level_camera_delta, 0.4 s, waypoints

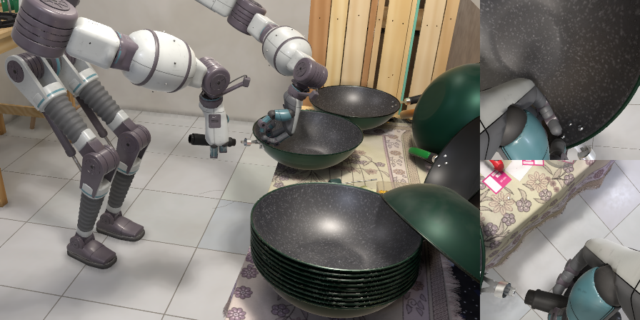R -53 672 1430, -3 66 75, 3 75 -66, 22, tips 22 37 153, 30 77 154, 6 81 155. L 76 694 1514, -88 39 -25, -32 -90 -30, 0, tips 24 -44 133, 27 -73 136, 9 -54 93. Base. Camera 1347, 1 46 89, 100 -2 0

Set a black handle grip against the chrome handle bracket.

R503500501489498494486t502523492i499485495m500491497 L499501500500500500501t500500500i500500499m500499500 B501499500
